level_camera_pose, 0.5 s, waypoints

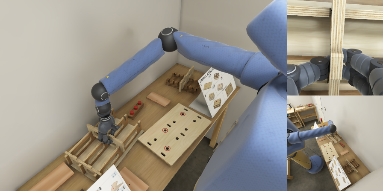R -250 974 706, -4 100 -5, -54 -7 -84, 0, tips 0 -7 172, 15 3 173, -15 11 176. Base. Camera 1083, -3 67 74, 100 5 0
R437743426496600495446493416000t500500500i500500500m500500500 B500500500

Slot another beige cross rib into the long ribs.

R437747427496600495446494416000t500517491i500490495m500483493
